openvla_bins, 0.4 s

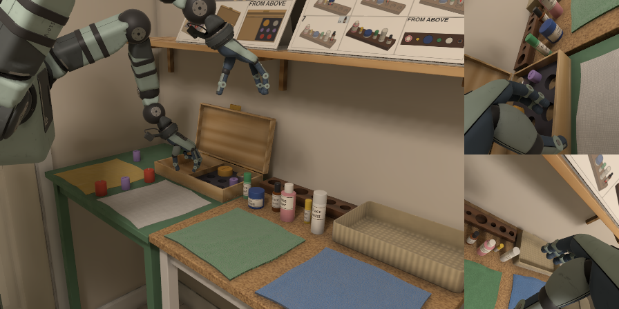R 20 -145 949, -1 95 31, 96 -7 26, 81, tips 13 -10 103, 18 89 104, 3 90 105, -11 90 102. L -148 43 1359, 1 95 32, -100 -2 9, 42, tips 12 -12 104, 20 -66 105, 5 -67 105, -8 -34 55. Base. Camera 1339, 1 -95 -32

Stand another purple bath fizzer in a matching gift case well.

128 128 128 128 128 128 255 128 128 128 128 128 128 128 128 128 128 128 128 51 128 135 128 161 140 134 128 128 128 128 128 128 128 128 128 128 128 128 128 128 128
